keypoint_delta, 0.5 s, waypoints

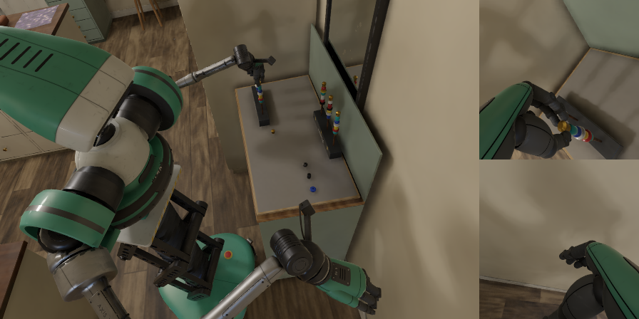R 118 707 182, 0 100 0, 97 0 -23, 96, tips 15 -12 123, 21 106 124, 4 106 125, -13 107 122, -28 104 102. L -37 819 1046, 0 100 0, -28 0 -96, 13, tips 15 -33 125, 24 -61 125, 7 -61 126, -10 -40 66, -22 -39 59. Base. Camera 1865, -11 78 61, 99 14 0

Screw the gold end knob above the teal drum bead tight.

R500500500 L501500500493500517503501482t500490498i499504499m499506498r500500498l501500499 B500500500
